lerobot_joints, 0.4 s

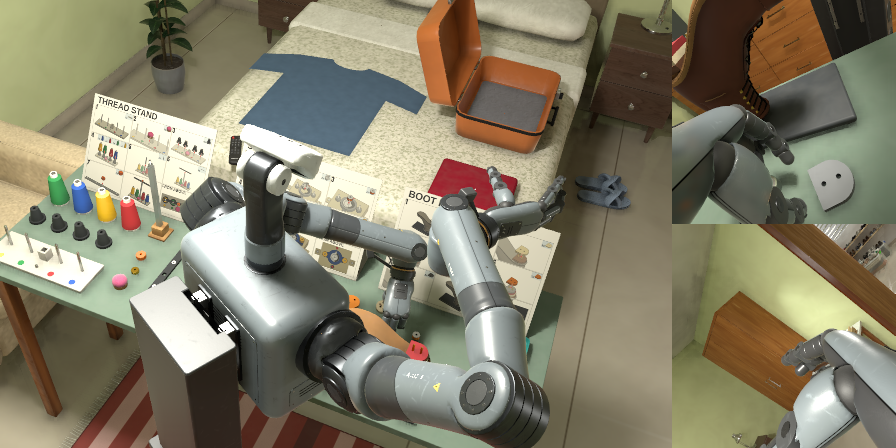R joints 7 125 31 139 -135 58 10, 507 -153 711, 80 60 4, 60 -80 -2, 96, tips 17 -13 122, 29 106 123, 6 107 125, -18 107 121. L joints 46 26 -61 59 93 -80 -100, 495 102 55, -6 7 -100, 66 75 1, 21, tips 17 -21 123, 26 -73 125, 6 -44 75, -13 -40 67. Torso joints 829. Base. Camera -402 -667 1498, 49 54 -69, 78 -63 6
{"right_j1.pos": 6.8, "right_j2.pos": 125.1, "right_j3.pos": 31.3, "right_j4.pos": 139.2, "right_j5.pos": -134.6, "right_j6.pos": 57.6, "right_j7.pos": 9.6, "right_grip.pos": 100, "right_thumb_x.pos": 16.8, "right_thumb_y.pos": -12.7, "right_thumb_z.pos": 121.9, "right_index_x.pos": 29.1, "right_index_y.pos": 106.0, "right_index_z.pos": 123.5, "right_middle_x.pos": 5.6, "right_middle_y.pos": 107.0, "right_middle_z.pos": 124.6, "right_ring_x.pos": -18.0, "right_ring_y.pos": 106.8, "right_ring_z.pos": 121.1, "left_j1.pos": 46.0, "left_j2.pos": 25.6, "left_j3.pos": -60.7, "left_j4.pos": 59.3, "left_j5.pos": 93.1, "left_j6.pos": -80.4, "left_j7.pos": -99.5, "left_grip.pos": 22, "left_thumb_x.pos": 16.8, "left_thumb_y.pos": -20.5, "left_thumb_z.pos": 123.5, "left_index_x.pos": 25.9, "left_index_y.pos": -72.7, "left_index_z.pos": 125.2, "left_middle_x.pos": 5.6, "left_middle_y.pos": -43.5, "left_middle_z.pos": 74.8, "left_ring_x.pos": -13.1, "left_ring_y.pos": -40.1, "left_ring_z.pos": 66.9, "t1.pos": 829.0, "forward.pos": 0.0, "left.pos": 0.0, "turn_left.pos": 0.0}

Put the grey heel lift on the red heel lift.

{"right_j1.pos": 6.8, "right_j2.pos": 124.8, "right_j3.pos": 31.1, "right_j4.pos": 139.2, "right_j5.pos": -134.7, "right_j6.pos": 57.6, "right_j7.pos": 9.5, "right_grip.pos": 100, "right_thumb_x.pos": 16.8, "right_thumb_y.pos": -12.7, "right_thumb_z.pos": 121.9, "right_index_x.pos": 29.1, "right_index_y.pos": 105.9, "right_index_z.pos": 123.5, "right_middle_x.pos": 5.6, "right_middle_y.pos": 107.0, "right_middle_z.pos": 124.6, "right_ring_x.pos": -18.0, "right_ring_y.pos": 106.8, "right_ring_z.pos": 121.1, "left_j1.pos": 42.7, "left_j2.pos": 25.8, "left_j3.pos": -61.2, "left_j4.pos": 58.3, "left_j5.pos": 91.9, "left_j6.pos": -78.0, "left_j7.pos": -102.1, "left_grip.pos": 22, "left_thumb_x.pos": 16.8, "left_thumb_y.pos": -20.5, "left_thumb_z.pos": 124.2, "left_index_x.pos": 26.4, "left_index_y.pos": -73.4, "left_index_z.pos": 125.0, "left_middle_x.pos": 5.6, "left_middle_y.pos": -43.5, "left_middle_z.pos": 74.9, "left_ring_x.pos": -13.4, "left_ring_y.pos": -39.9, "left_ring_z.pos": 66.0, "t1.pos": 829.0, "forward.pos": 0.0, "left.pos": 0.0, "turn_left.pos": 0.0}
